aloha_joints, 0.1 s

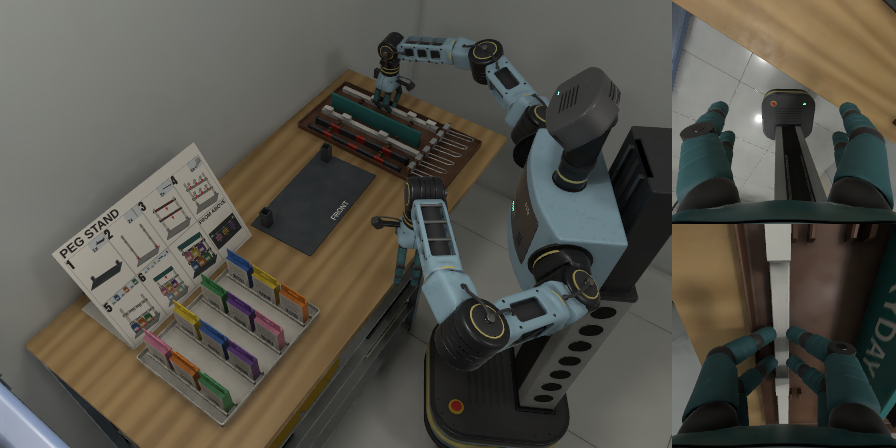R joints 102 73 -123 52 -74 75 95, 432 -641 804, 0 0 -100, 50 87 0, 9, tips 19 -15 129, 19 10 130, -19 10 130, -19 -15 130. L joints 117 41 -97 123 -69 85 -9, 366 85 974, 6 -5 -100, 2 -100 5, 112, tips 19 66 131, 19 -66 131, -19 -66 131, -19 66 131. Torso joints 600. Base. Camera 447 858 2015, 6 -63 -77, -99 -10 0
[2.051, 0.714, -1.689, 2.138, -1.211, 1.484, -0.153, 1.00, 0.019, 0.066, 0.131, 0.019, -0.066, 0.131, -0.019, -0.066, 0.131, -0.019, 0.066, 0.131, 1.787, 1.283, -2.152, 0.908, -1.287, 1.315, 1.665, 0.08, 0.019, -0.015, 0.129, 0.019, 0.010, 0.130, -0.019, 0.010, 0.130, -0.019, -0.015, 0.130, 0.600, 0.000, 0.000, 0.000]

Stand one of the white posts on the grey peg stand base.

[2.050, 0.715, -1.689, 2.139, -1.211, 1.483, -0.153, 1.00, 0.019, 0.066, 0.131, 0.019, -0.066, 0.131, -0.019, -0.066, 0.131, -0.019, 0.066, 0.131, 1.796, 1.285, -2.151, 0.913, -1.294, 1.325, 1.668, 0.00, 0.019, 0.014, 0.112, 0.019, -0.031, 0.096, -0.019, -0.031, 0.095, -0.019, 0.028, 0.097, 0.600, 0.000, 0.000, 0.000]
